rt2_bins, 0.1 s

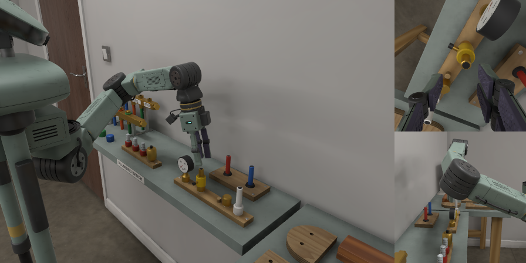R 544 -248 144, 7 -20 -98, 90 44 -3, 44. Camera -35 -783 542, 67 64 -37, 69 -72 1

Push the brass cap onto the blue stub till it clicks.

0 127 113 126 127 125 115 162
